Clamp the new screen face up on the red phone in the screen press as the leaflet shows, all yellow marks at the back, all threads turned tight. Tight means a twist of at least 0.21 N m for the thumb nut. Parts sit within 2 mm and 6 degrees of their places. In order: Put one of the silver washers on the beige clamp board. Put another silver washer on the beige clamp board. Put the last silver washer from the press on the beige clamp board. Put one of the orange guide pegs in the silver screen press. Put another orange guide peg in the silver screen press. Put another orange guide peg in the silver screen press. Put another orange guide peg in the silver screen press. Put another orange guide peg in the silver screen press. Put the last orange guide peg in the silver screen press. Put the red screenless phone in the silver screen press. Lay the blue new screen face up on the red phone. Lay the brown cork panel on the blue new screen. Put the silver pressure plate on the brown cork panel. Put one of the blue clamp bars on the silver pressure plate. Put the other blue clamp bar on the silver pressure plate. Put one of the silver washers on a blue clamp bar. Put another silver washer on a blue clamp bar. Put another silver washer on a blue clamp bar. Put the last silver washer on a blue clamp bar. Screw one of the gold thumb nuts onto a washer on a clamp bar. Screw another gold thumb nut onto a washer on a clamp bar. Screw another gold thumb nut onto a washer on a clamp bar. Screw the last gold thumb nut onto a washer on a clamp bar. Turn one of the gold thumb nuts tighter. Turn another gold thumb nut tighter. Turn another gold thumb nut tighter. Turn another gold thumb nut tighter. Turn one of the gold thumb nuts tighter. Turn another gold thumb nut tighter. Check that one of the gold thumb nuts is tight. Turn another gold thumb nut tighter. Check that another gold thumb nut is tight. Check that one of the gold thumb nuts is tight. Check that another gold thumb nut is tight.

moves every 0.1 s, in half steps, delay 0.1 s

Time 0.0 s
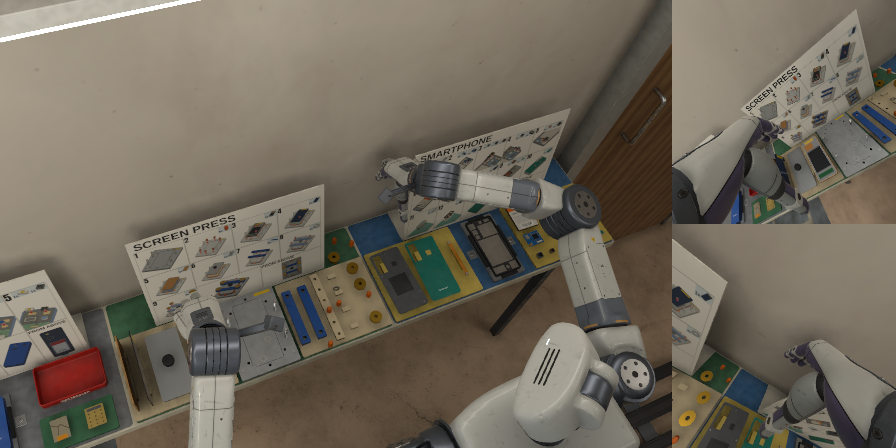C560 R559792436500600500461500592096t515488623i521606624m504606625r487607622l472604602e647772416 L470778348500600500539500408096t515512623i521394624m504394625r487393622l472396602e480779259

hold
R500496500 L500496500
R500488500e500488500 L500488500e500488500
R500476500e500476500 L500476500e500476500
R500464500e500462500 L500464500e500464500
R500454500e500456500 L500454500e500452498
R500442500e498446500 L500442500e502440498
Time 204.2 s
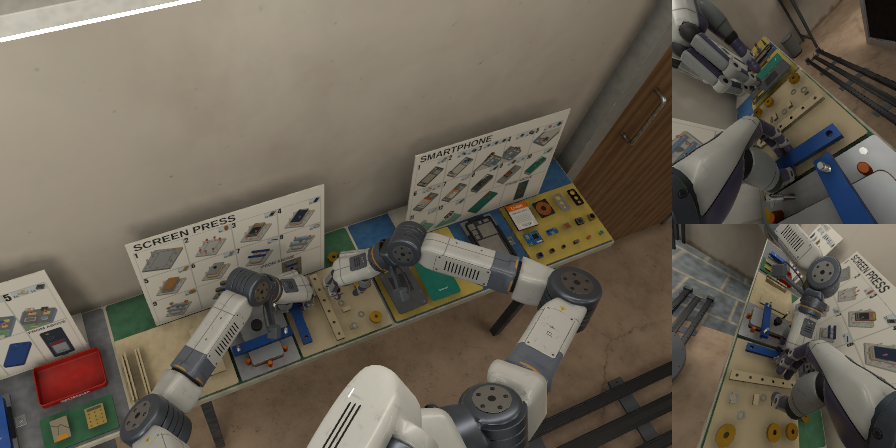C560 R536824392500600500400500495026t515527624i524567625m506567625r490540566l478539560e634765363 L508846392499600508408502461018t515470625i524438625m506437625r490459561l479460555e446798310

L490430498500496500500t501485495i499508497m500507497l500500498
L483440495500480500500t501484495i499509497m500508497r500499498
L473462492500466500500t501483495i498509497r500499498l500499498
L471480491500454500500t502481494i498509497r500499498
L471488493500448500500m499509497r500499498l500499498
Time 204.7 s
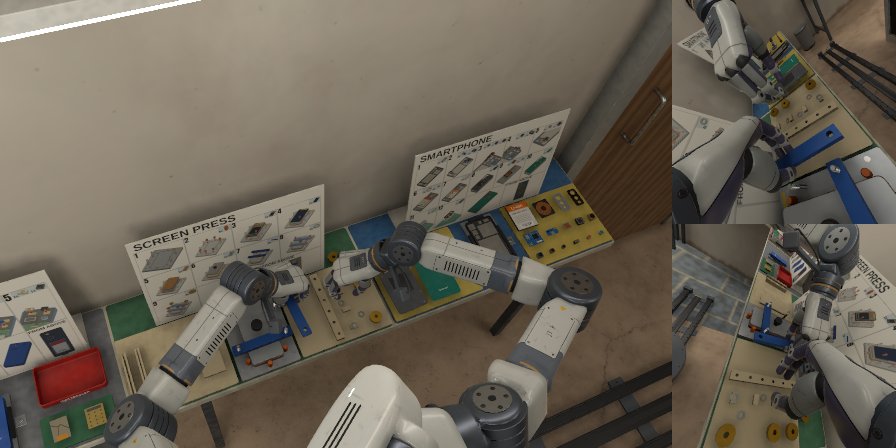C560 R536824392500600500400500495026t515527624i524567625m506567625r490540566l478539560e634765363 L503834391497600508417502444017t515470624i523438625m507438625r490458558l478459553e439796307

L471492491500444500500
L469494491500444500500
L467496491500446500500
L465496490500446500500r499500499
L465496492500446500500m500508496
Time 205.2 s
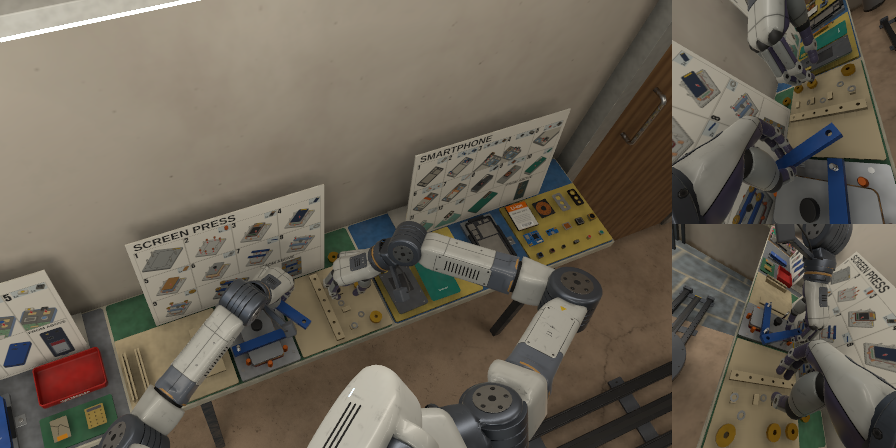C560 R536824391500600500400500495026t515527624i524567625m506567625r490540566l478539560e634765363 L495833389494600506450503413017t515470624i523438625m506438625r490457557l478458551e438801300

L465496490500444500500
L465496490500444500500
L465496490500444500500i499510497
L465496490498446500500
L465496490498446500500t502480494
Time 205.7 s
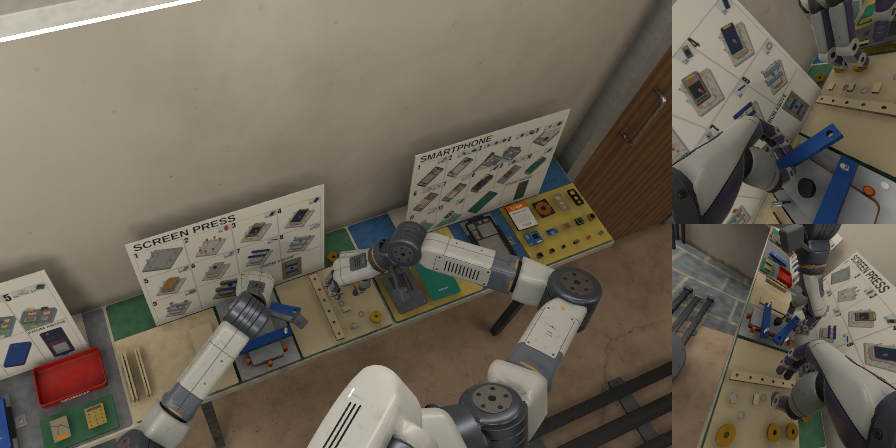C560 R536824391500600500400500495026t515527624i524567625m506567625r490540566l478539560e634765363 L486832386493600503495503400017t515470625i524439625m506438625r489457556l478458551e441807295

L465496490500446500500
L467496493500448500500
L473496494500454500500t502481494
L479500495500464500500t502482494i498509497
L486504496500476500500
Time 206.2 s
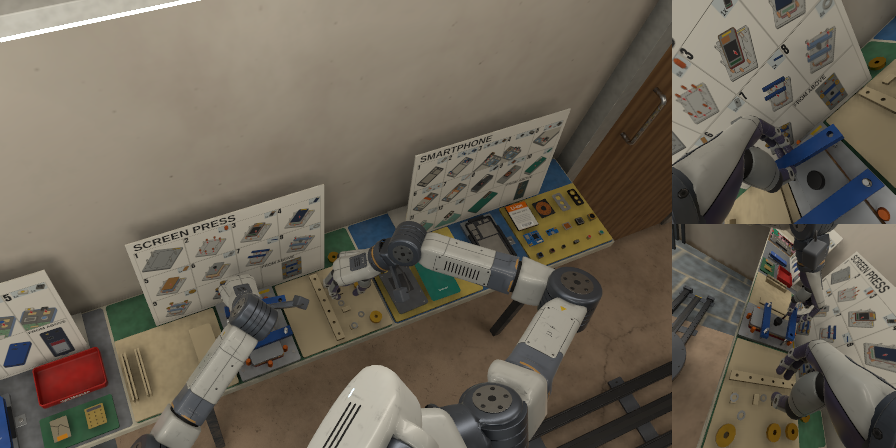C560 R536824391500600500400500495026t515527624i524567625m506567625r490540566l478539560e634765363 L479831384493600500535503406017t515470625i524438625m506438625r489457556l478458551e447810295

L492508497t502483495m500507497
L496510499498496502500e496498501
L498508500
hold
Lt501483495
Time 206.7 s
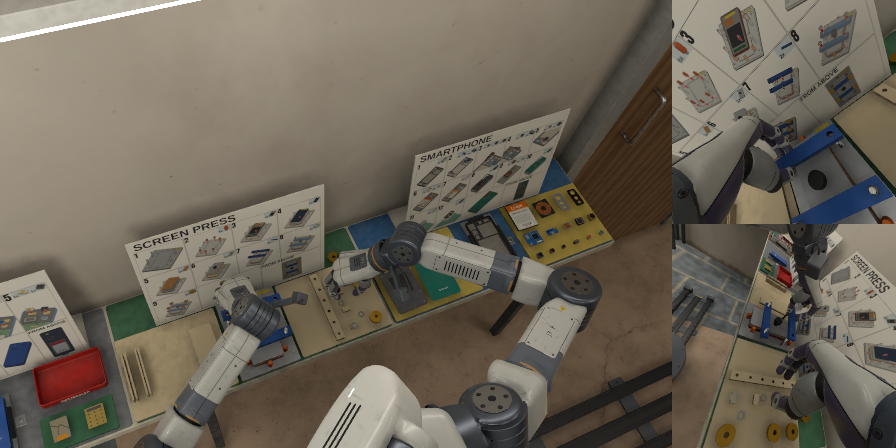C560 R536824392500600500400500495026t515527624i524567625m506567625r490540566l478539560e634765363 L478833384492600499539502408017t515470625i523438625m507438625r489457556l478458551e447810295

hold
L500500500
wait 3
L500500500502500498500
L500500498503498496500
L498502498503496496500
L498506500
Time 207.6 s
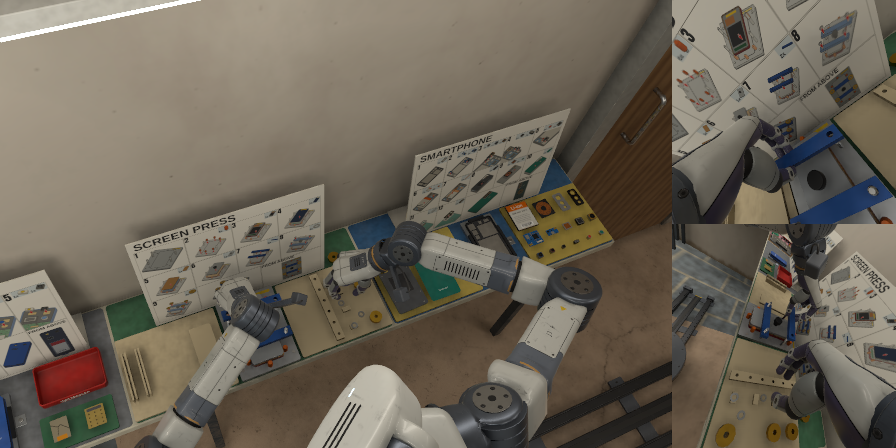C560 R536824391500600500400500495026t515527624i524567625m506567625r490540566l478539560e634765363 L478833384494600500540503409017t515470625i523438625m507438625r489457556l478458551e447810294

L498510500
L500512500
L500512500
L500512500
L500512500
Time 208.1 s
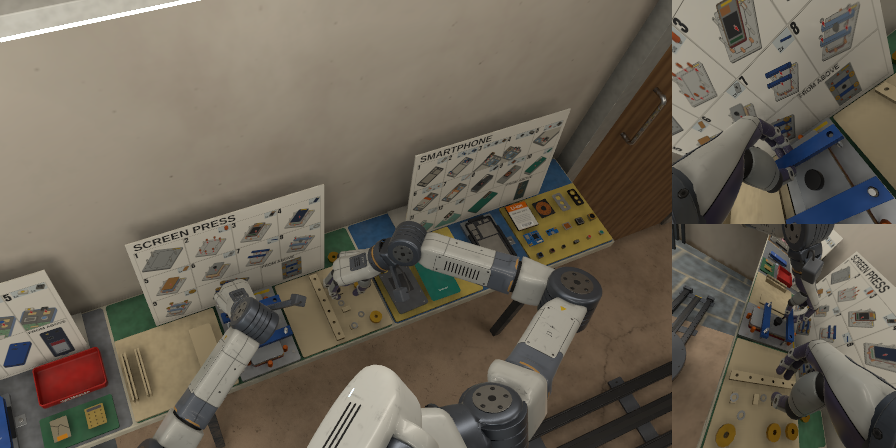C560 R536824392500600500400500495026t515527624i524567625m506567625r490540566l478539560e634765363 L477836384494600500541503409017t515470625i523438625m507438625r489457556l478458551e447811293

L500510500
hold
hold
hold
L500500498500500498500
L500502498503500494500
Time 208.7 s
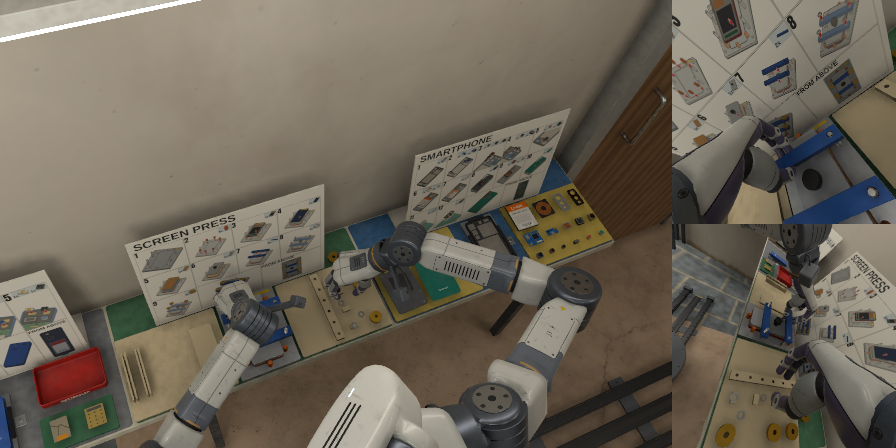C560 R536824392500600500400500495026t515527624i524567625m506567625r490540566l478539560e634765363 L477838384494600500541503409017t515470625i523438625m507438625r489457556l478458551e447811292

L500506498503500492500
L500508500
L500510500
L500512500
L500514500
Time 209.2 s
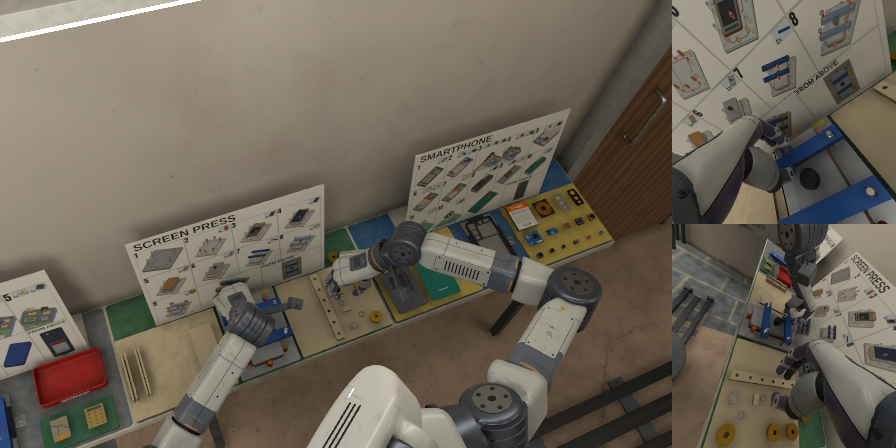C560 R536824392500600500400500495026t515527624i524567625m506567625r490540566l478539560e634765363 L478840384498600502541503409017t515470625i523438625m507438625r489457556l478458551e447812290

L500512500
L500512500
L500510500
hold
hold
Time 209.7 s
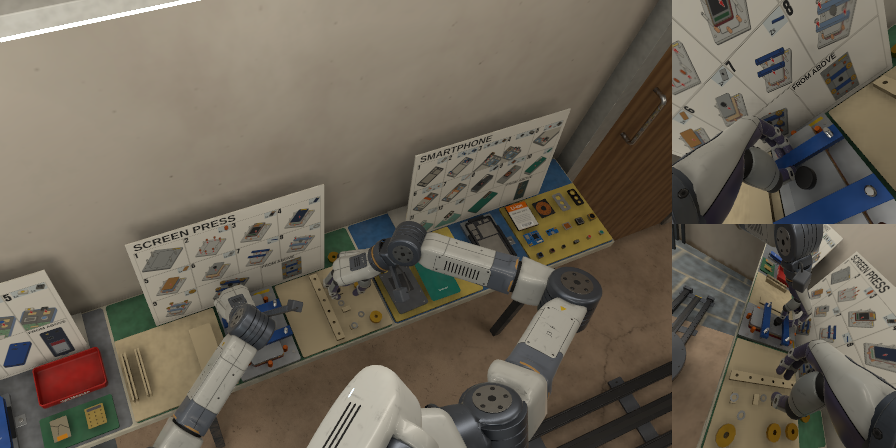C560 R536824391500600500400500495026t515527624i524567625m506567625r490540566l478539560e634765363 L478842384498600502541503409017t515470625i523438625m507438625r489457556l478458551e447813290

L500500500
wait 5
Lt502488497i499507498m499505498
Lt500496499i500502499m500502499
Lt500501500i500499500m500499500
Lt500503500i500497500m500497500
Lt500504500i500496500m500496500
hold
Lm500499500
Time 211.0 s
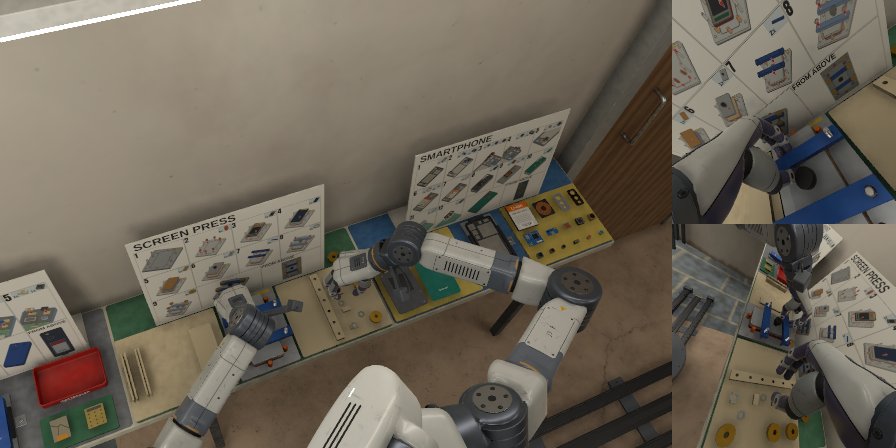C560 R536824391500600500400500495026t515527624i524567625m506567625r490540566l478539560e634765363 L478842384498600502541503409026t515474625i524434625m507433625r489457556l478458551e447813290

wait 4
Lt500501500
hold
hold
Rt501500500i500501501
Rt518508500i501515501m500507502r500500502
Rt541525491i502537497m500522504r500499518l500499507
Rt549544476i502559483m500554498r496527549l496510532
Rt532555461i501554476m498567484r493580545l486548543
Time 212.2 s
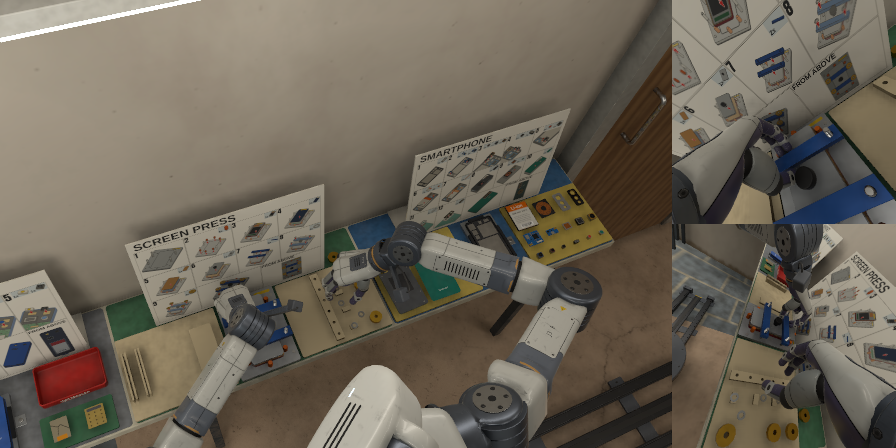C560 R536824391500600500400500495036t556549616i526606622m506594630r490541591l480538572e634765363 L478842384498600502541503409026t515475624i524433625m507434625r489457556l478458551e447813290

Rt503554457i500534478m498557474r493598512l481576521
Rt488536471i500516486l485567496
Rt496511489r500527484l492536483
Rt497498504i501497503m500492507r500503498l499511491 Lt501501500
Rt495490513i502487512m500441522r502468516l502494504
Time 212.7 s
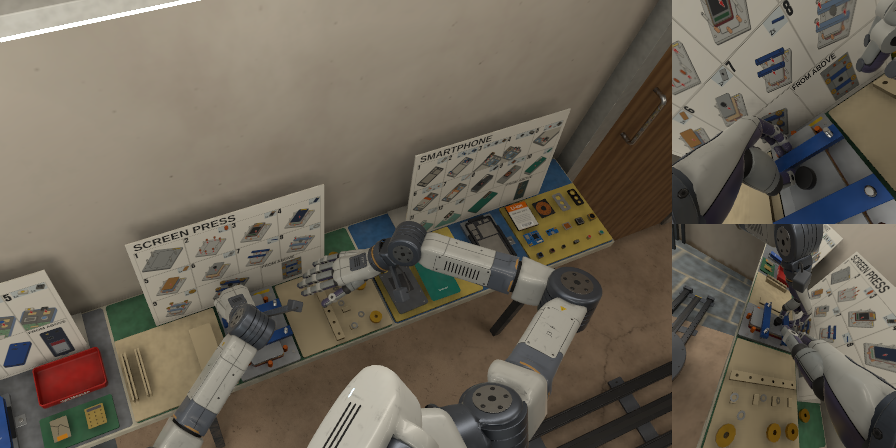C560 R536824391500600500400500495030t563600576i527641600m505649607r483639604l458619589e634765363 L478842384498600502541503409027t515475624i524433625m507434625r489457556l478458551e447813290

Rt485486517i503477518m500399496r505417506l509452515
Rt476483514i502479514m501408452r507405463l517422490
Rt477487508m507453441r505439440l515433459 Lt500499500
Rt485495500i500490505m501492464r503482456l514471453 Lt499499500
Rt494497500i500493503m499499492
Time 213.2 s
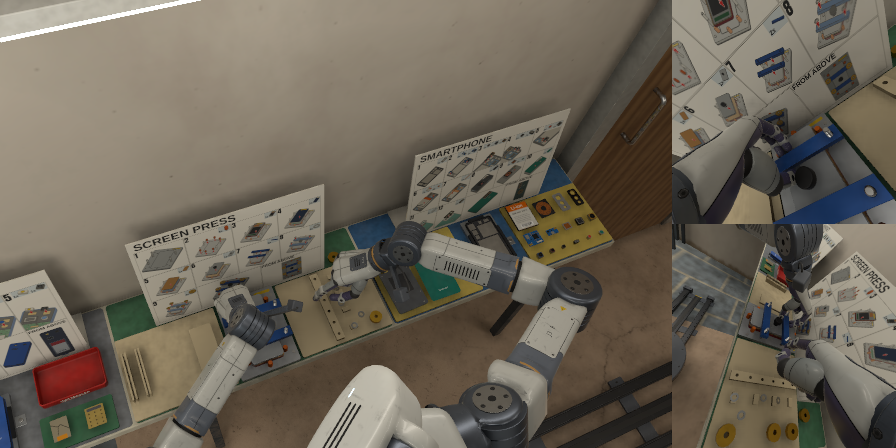C560 R536824391500600500400500495000t534581594i529615619m506540568r490537565l478536563e634765363 L478842384498600502541503409027t515475624i524433625m507434625r489457556l478458551e447813290

Rt500497501m499500496r500501494
R504506501500504500500l500501497
R518526501500518500500t500498501
R536552502500534500500t500499500l500500499
R552576504500550500500
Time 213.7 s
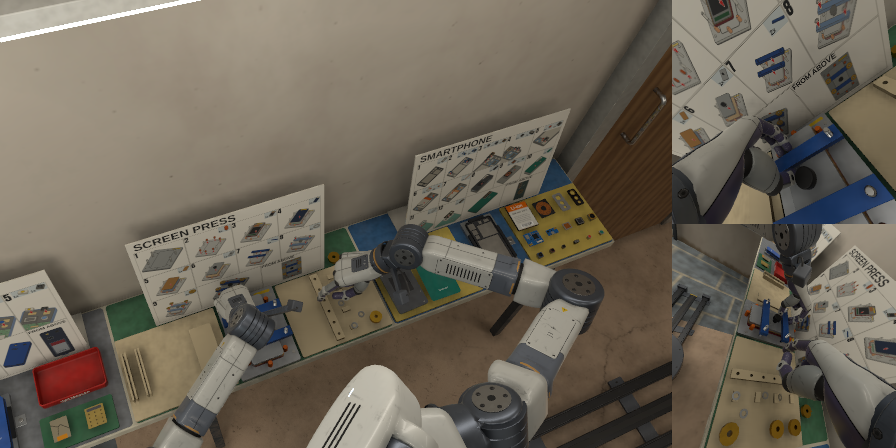C560 R539829392500600500400500506000t533578595i529610621m505540564r490538559l478538554e637765361 L477842384498600502541502409026t515475624i524433625m507434625r489457556l478458551e447813290

R558584503500554500500
R550574502502548500500 Lr500501502l500501501
R540558502502538500500
R524538502502526500500t499500500 Lt500499500m500499500r500502506l501502505
R516522503500516500500 Lr500501504l501501504
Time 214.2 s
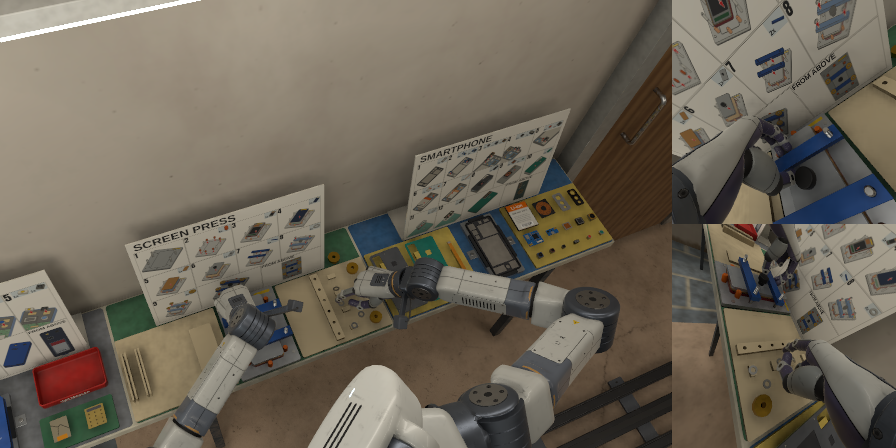C560 R550845393500600500409500541000t533578595i529610621m505540564r490538559l478537554e643767354 L478842384498600502541503409026t515475624i524433625m507433625r490459559l478460553e447813290

R508512501500510500500
R506508501 Li500499500r500500502l500500502
hold
Lr500500502l500500502
Lr500500502
Lr500500502l501500502
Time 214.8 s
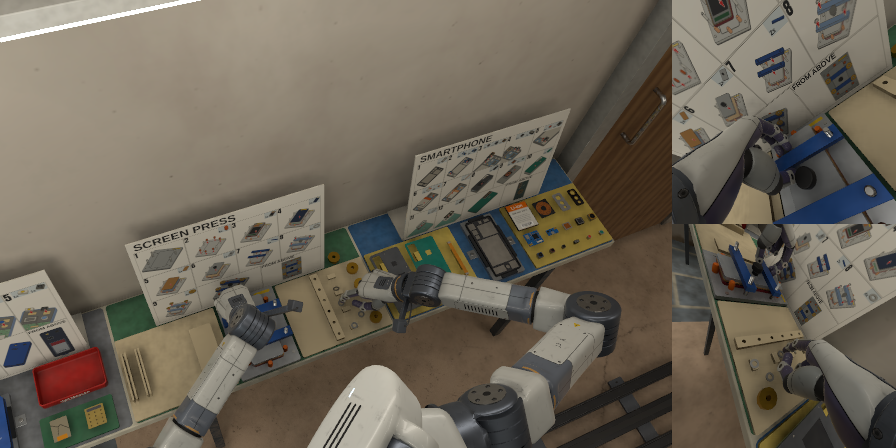C560 R551847393500600500411500545000t532578595i529610621m505540564r490538559l478537554e643767353 L478842384498600502541503409026t515474624i524432625m507433625r490459565l478461558e447813290

hold
Lr500500501
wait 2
R500502502500502500500
R500506502
R500510502
R500512500
R500512500502500498500
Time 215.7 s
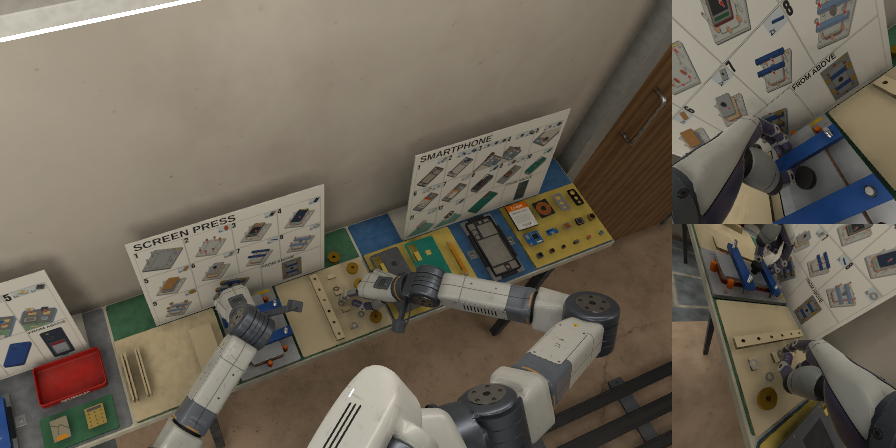C560 R551848393500600500411500546000t532578595i529610621m505540564r490538559l478537554e643768353 L478842384498600502541503409026t515474624i524432625m507433625r490459566l479461559e447813290

R500510500
R500510502
R500508502
R500510500
R500508500
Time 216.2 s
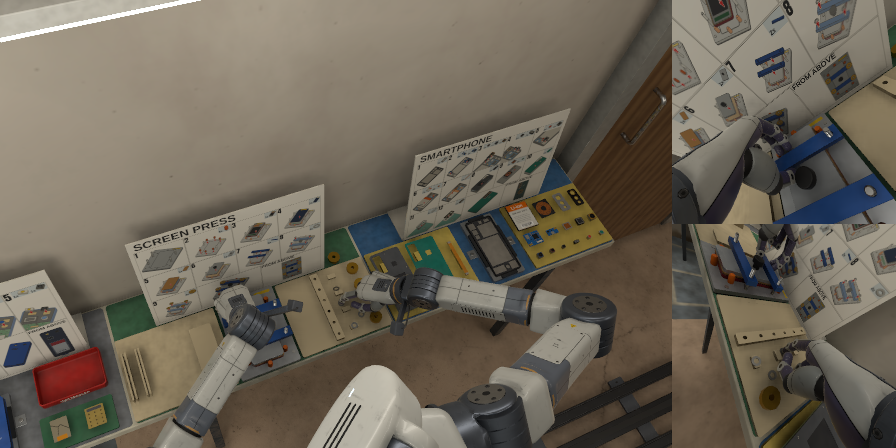C560 R551850393501600501411500546000t532578595i529610621m505540564r490538559l478537554e642770353 L478842384498600502541503409026t515474624i524432625m507433625r490459566l479461559e447813290

R500500500i499499501
hold
hold
hold
hold
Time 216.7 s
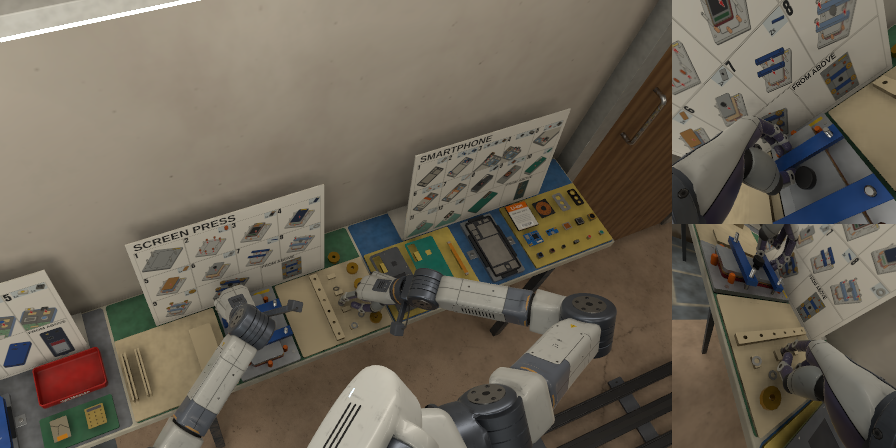C560 R551850393500600501411500546000t532578595i529610622m505540564r490538559l478537554e642770353 L478842384498600502541503409026t515474624i524432625m507433625r490459566l479461559e447813290

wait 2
R506502503
R515502506498500500500
R521502509
R522502512i500499500
R522502512
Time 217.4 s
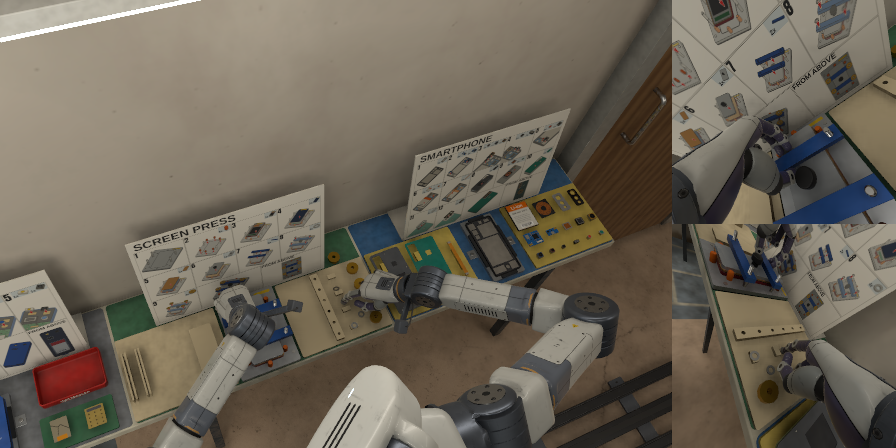C560 R554850395500600500411500545000t532578595i529610621m505540564r490538559l478537554e643768353 L478842384498600502541503409026t515474624i524432625m507433625r490459566l479461559e447813290

R522502512
R517502509
Ri499498501
hold
hold
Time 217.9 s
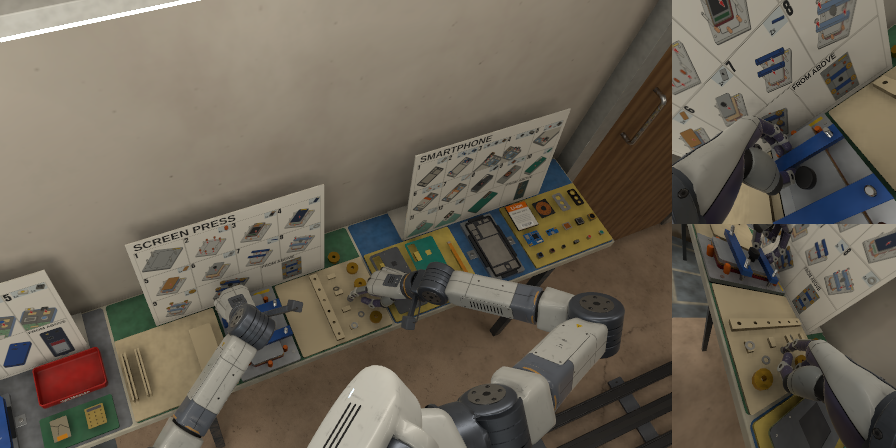C560 R557851396500600500411500545000t532578595i529611621m505540564r490538559l478537554e644766352 L478842384498600502541503409026t515474624i524432625m507433625r490459566l479461559e447813290

R495482503498500500500
R489466508
R470468522
R457484530i500501500
R455496529
R466498523
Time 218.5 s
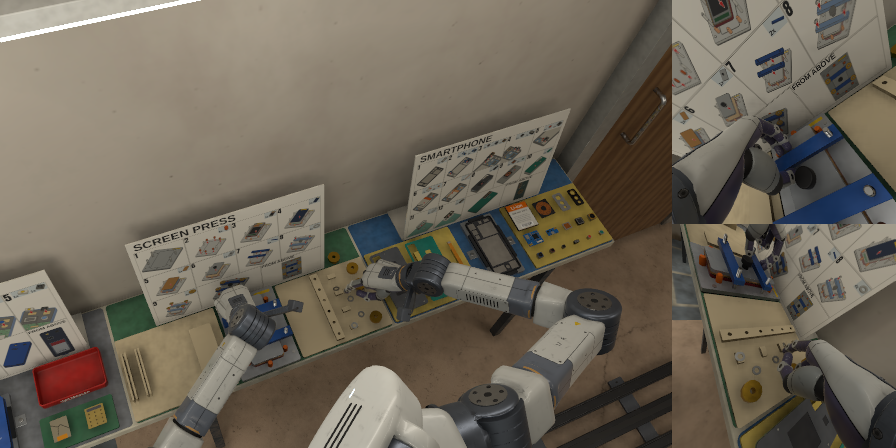C560 R551846400500600499411500545000t532578595i529610622m505540564r490538559l478537554e640768356 L478842384498600502541503409026t515474624i524432625m507433625r490459566l479461559e447813290

R482502513
R491500507
R495500503
hold
hold
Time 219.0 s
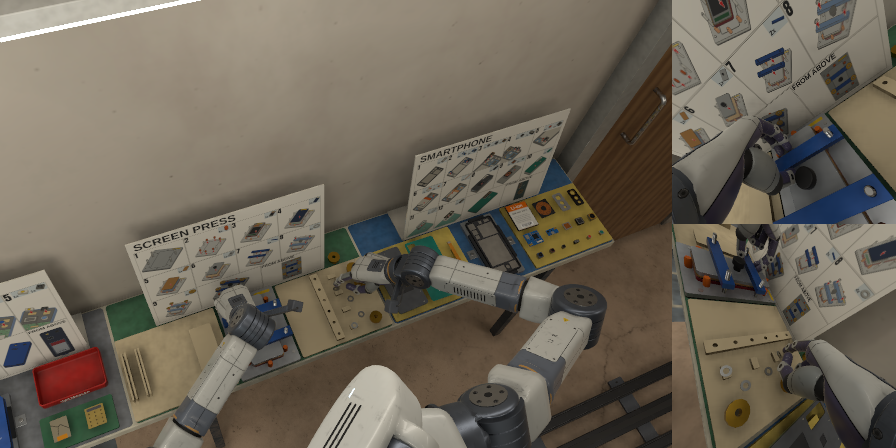C560 R547846403500600499411500545000t532578595i529610622m505540564r490538559l478537554e638770358 L478842384498600502541503409026t515474624i524432625m507433625r490459566l479461559e447813290

hold
hold
R502502500
R500508500
R500512500502500500500
R500512500
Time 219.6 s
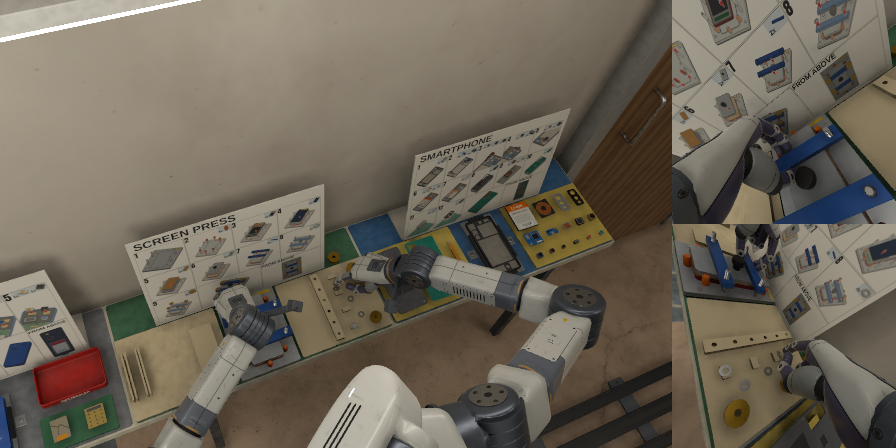C560 R547847403500600500411500546000t532578595i529610622m505540564r490538559l478537554e638770357 L478842384498600502541503409026t515474624i524432625m507433625r490459566l479461559e447813290

R500510500
R500510500
R500510500
R500508500
R500508500
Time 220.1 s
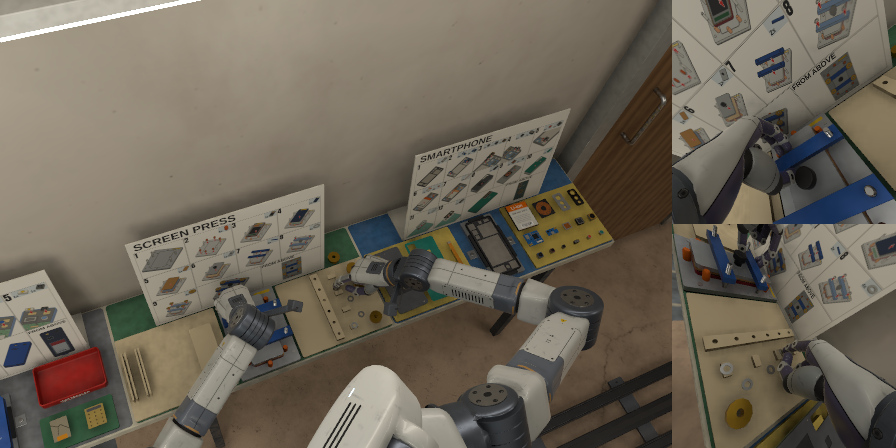C560 R547849403500600500411500545000t532578595i529610622m505540564r490538559l478537554e637771357 L478842384498600502541503409026t515474624i524432625m507433625r490459566l479461559e447813290

R500508500
R500508500
R500506500
R500500500
hold
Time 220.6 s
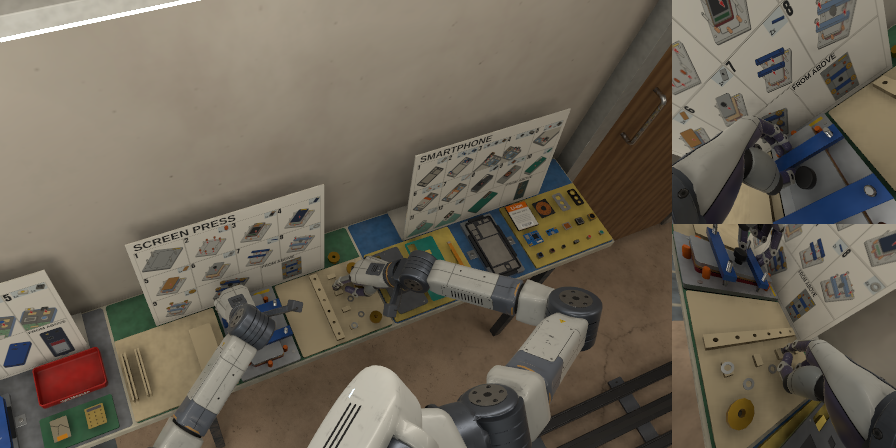C560 R547850403499600500411499545000t532578595i529611621m505540564r490538559l478537554e637772357 L478842384498600502541503409026t515474624i524432625m507433625r490459566l479461559e447813290

Ri501500500
hold
hold
hold
hold
R498502502i500500499
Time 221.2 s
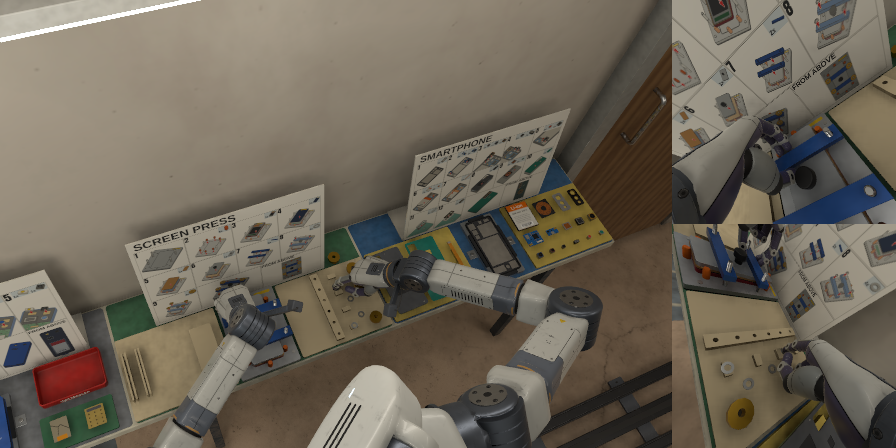C560 R547850403500600500411500546000t532578595i529611621m505540564r490538559l478537554e637772357 L478842384498600502541503409026t515474624i524432625m507433625r490459566l479461559e447813290

R497504504
R497504504i500499500
R497504504i500498500
R499502506
R501502508i499498501
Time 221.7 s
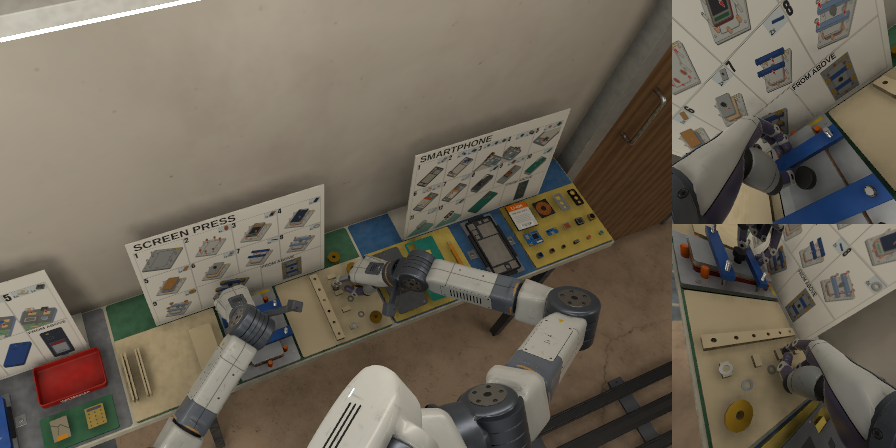C560 R547851404500600500411500545000t532578595i529610620m505540564r490538559l478537554e636772358 L478842384498600502541503409026t515474624i524432625m507433625r490459566l479461559e447813290

R503502509i499498501
R505502509i499498501
R509502509i500498501
R515502508i500498501
R517502509
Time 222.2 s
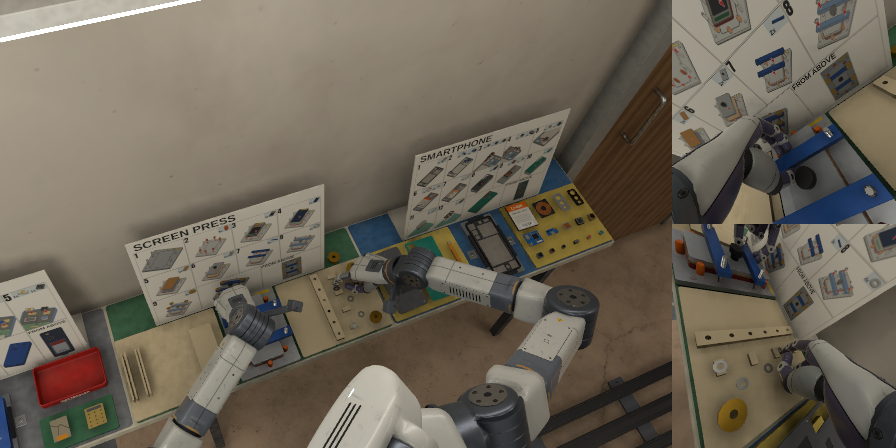C560 R548851406500600500411500545000t532578595i529609621m505540564r490538559l478537554e636772358 L478842384498600502541503409026t515474624i524432625m507433625r490459566l479461559e447813290

R519502507i499499501
R519502507
R517502507i499500501
R511502506
hold
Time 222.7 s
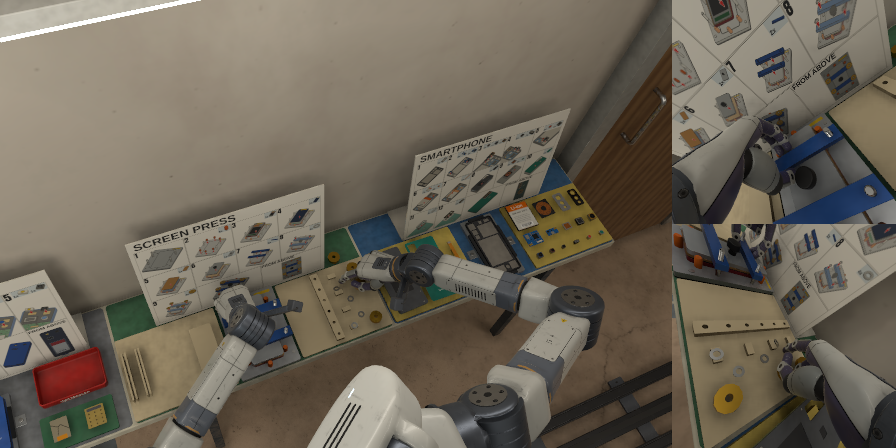C560 R552851407500600500411500545000t532578595i529611621m505540564r490538559l478537554e638771357 L478842384498600502541503409026t515474624i524432625m507433625r490459566l479461559e447813290

hold
hold
R498490498498500498500i499497500
R493478495
R484478487
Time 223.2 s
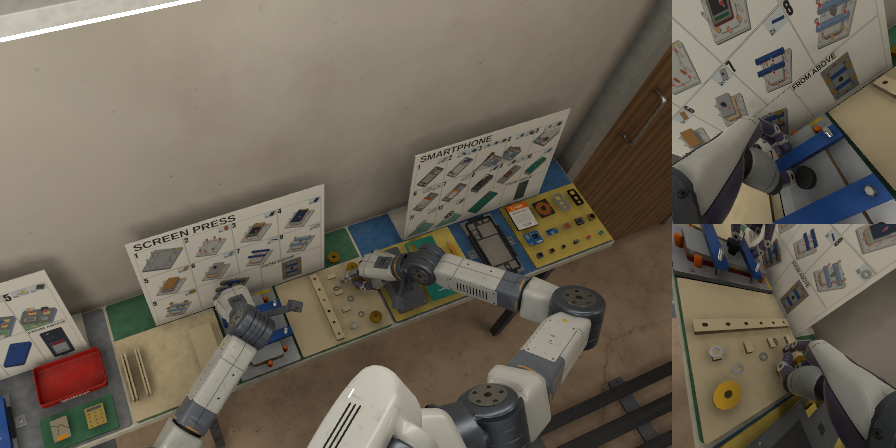C560 R552849407500600500411500545000t532578595i528608622m505540564r490538559l478537554e638770357 L478842384498600502541503409026t515474624i524432625m507433625r490459566l479461559e447813290

R477488480i500501500
R479500478
R486506486
R493508493
hold
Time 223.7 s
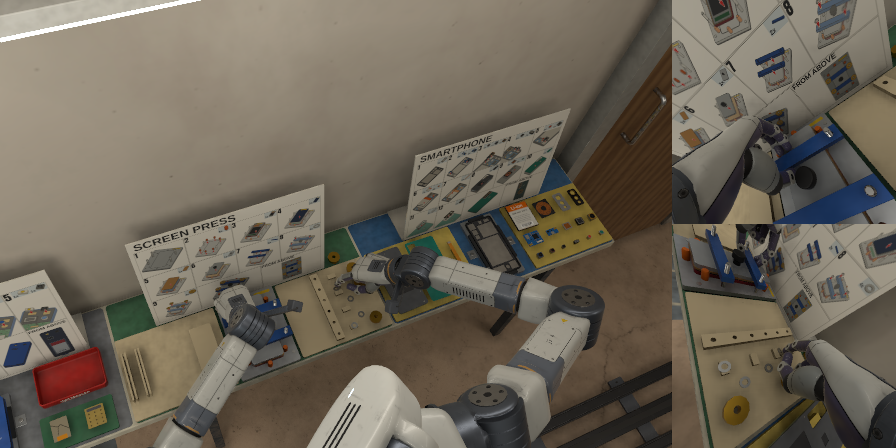C560 R548848403501600500411501545000t532578595i528609622m505540564r490538559l478537554e637771357 L478842384498600502541503409026t515474624i524432625m507433625r490459566l479461559e447813290

R500504500
hold
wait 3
R500502500
R500504498502500500500
R500506498
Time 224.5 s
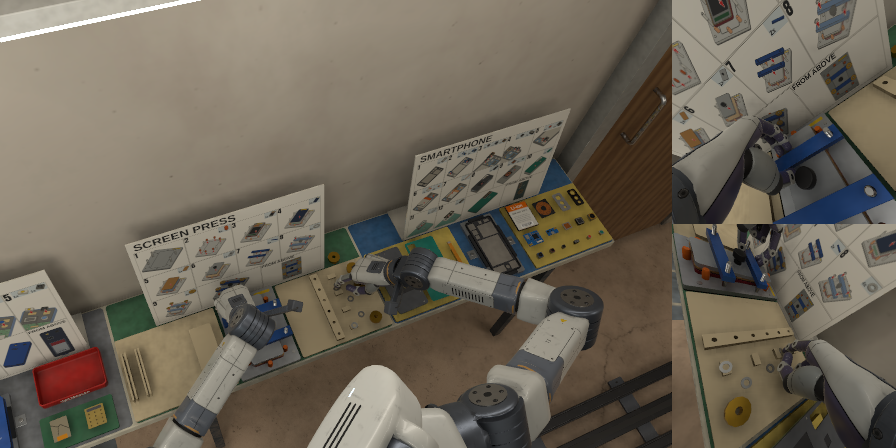C560 R548849403501600500411501545000t532578595i528609622m505540564r490538559l478537554e637771357 L478842384498600502541503409026t515474624i524432625m507433625r490459566l479461559e447813290

R500506500
R500506502
R500508500
hold
R500500500
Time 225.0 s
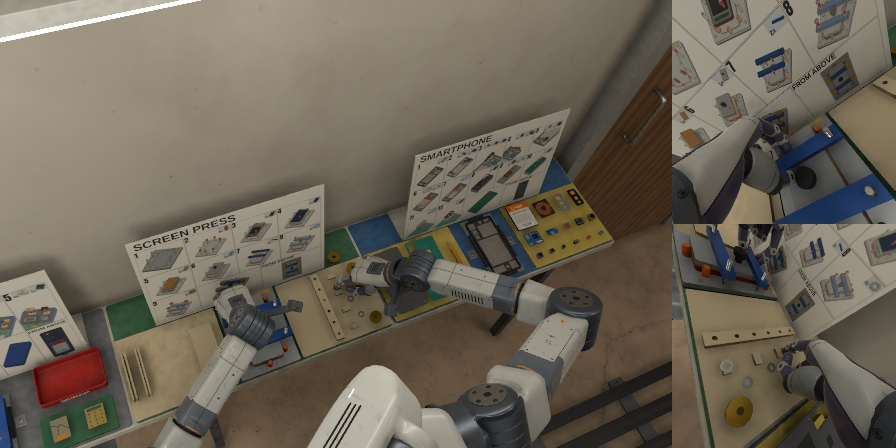C560 R548850403500600501411500545000t532578595i528610621m505540564r490538559l478537554e637772357 L478842384498600502541503409026t515474624i524432625m507433625r490459566l479461559e447813290

Ri501500500
hold
hold
Ri500499500
hold
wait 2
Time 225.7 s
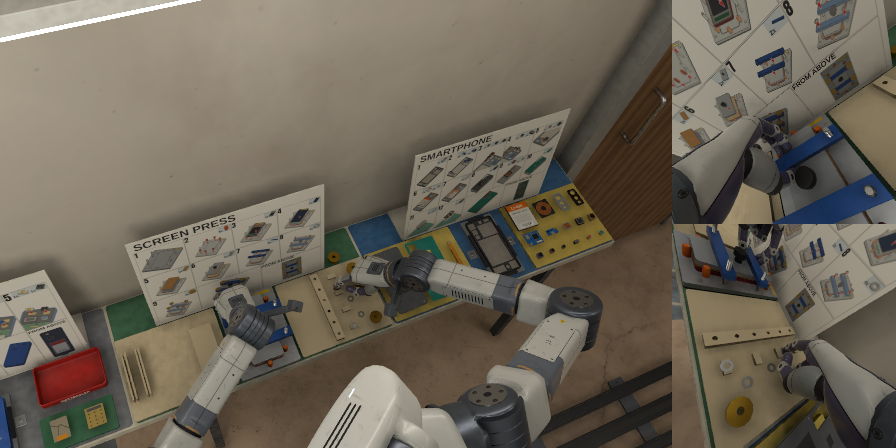C560 R548850403500600500411500545000t532578595i529610621m505540564r490538559l478537554e637772357 L478842384498600502541503409026t515474624i524432625m507433625r490459566l479461559e447813290

R500502500
R500502500498500500500
R502504500
R506502501
R510502504
R512502504i500499501
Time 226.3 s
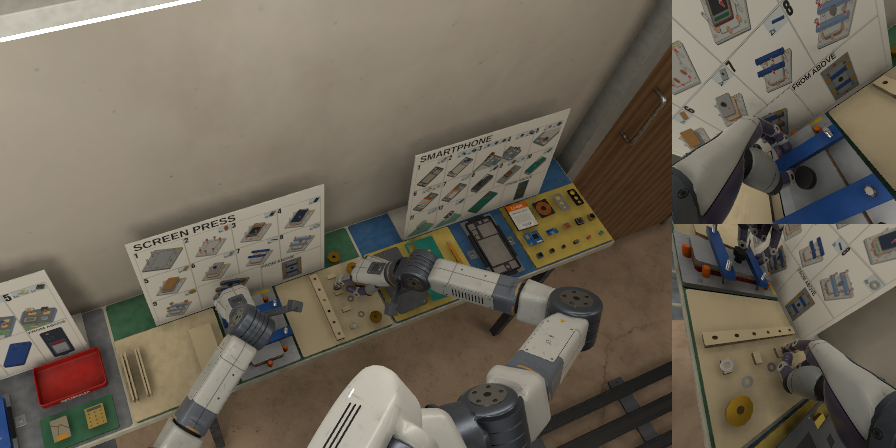C560 R549850403500600500411500545000t532578595i529611621m505540564r490538559l478537554e637772357 L478842384498600502541503409026t515474624i524432625m507433625r490459566l479461559e447813290

R510504504i500498501
R508502503
R506502503i500497501
R506502503
R506504503i500497501
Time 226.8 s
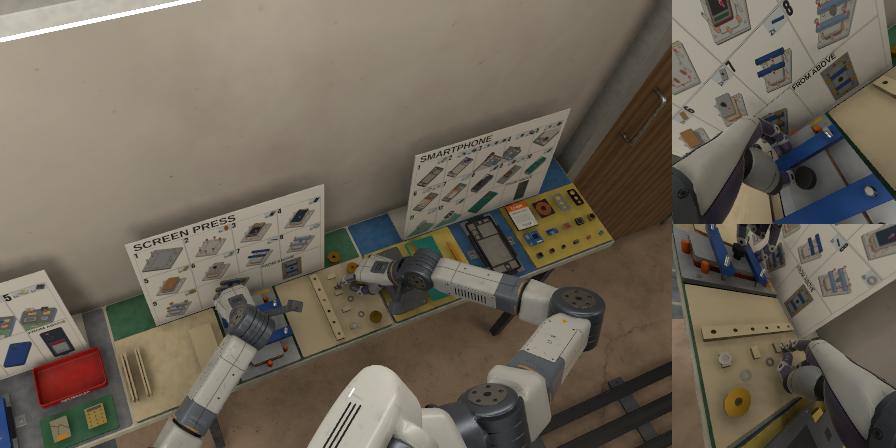C560 R550851404500600500411500545000t532578595i529610621m505540564r490538559l478537554e638771357 L478842384498600502541503409026t515474624i524432625m507433625r490459566l479461559e447813290

R506502503
R506504503i499498501
R508504503
R508504503
R507502505
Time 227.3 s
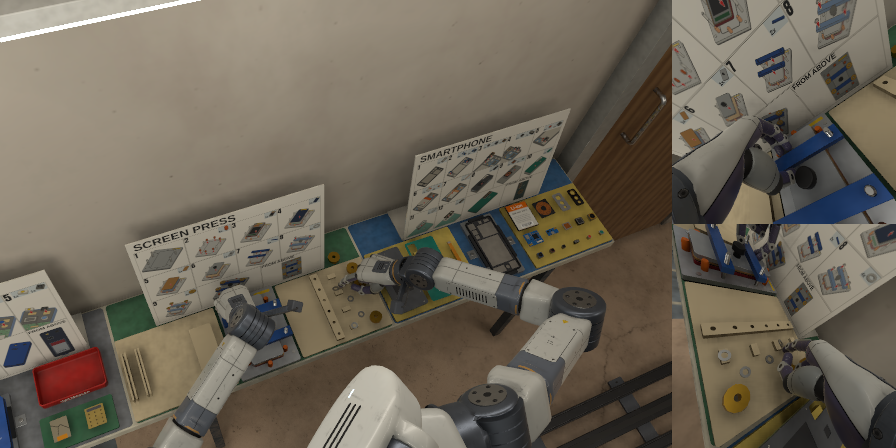C560 R551851405500600500411500545000t532578595i530611621m505540564r490538559l478537554e638771357 L478842384498600502541503409026t515474624i524432625m507433625r490459566l479461559e447813290

R505502507
R507502509i498496501
R504504511
R504502511
R502502511i497497502
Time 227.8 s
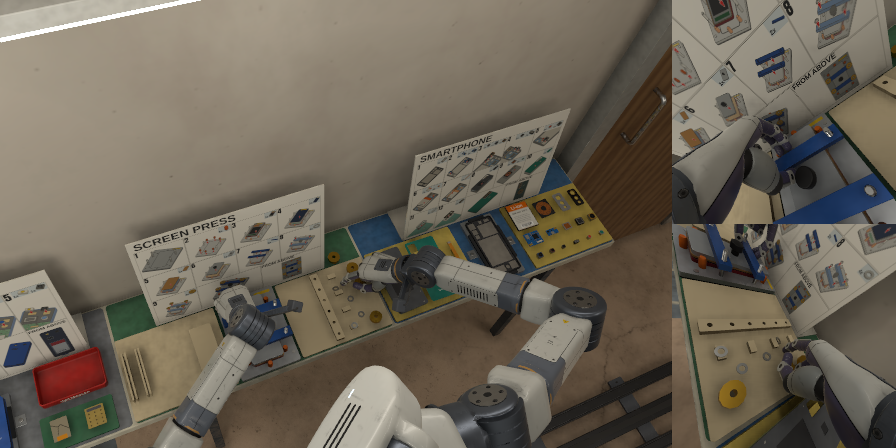C560 R552851406500600500411500545000t532578595i530609621m505540564r490538559l478537554e638771357 L478842383498600502541503409026t515474624i524432625m507433625r490459566l479461559e447813290

R502504511
hold
R499504504i497499500
Ri497499500
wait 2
R498490502
